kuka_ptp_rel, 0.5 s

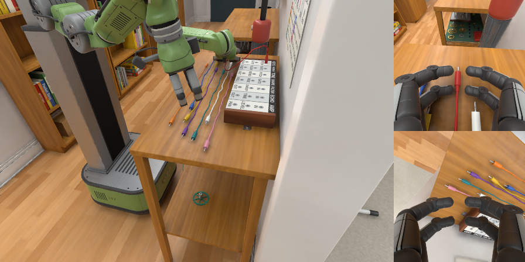R joints 23 -6 70 56 131 148 -18, 523 -340 906, 18 11 -98, -50 87 1, 16, tips 18 -16 130, 18 16 131, -18 16 130, -18 -16 131. L joints -14 8 28 53 -9 -130 -122, 510 297 778, -4 85 -53, 100 5 0, 17, tips 18 17 131, 18 -17 130, -18 -17 130, -18 17 130. Torso joints 653. Base. Camera 689 -800 1183, -25 75 -61, 96 28 -4

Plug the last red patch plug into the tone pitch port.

R: PTP_REL {A1 -0.02, A2 0.11, A3 -0.04, A4 -0.08, A5 -0.01, A6 0.00, A7 0.01}
R: GRIP(16.1)
L: PTP_REL {A1 -0.35, A2 0.31, A3 -0.13, A4 -0.42, A5 0.30, A6 -0.29, A7 0.57}
L: GRIP(17.1)
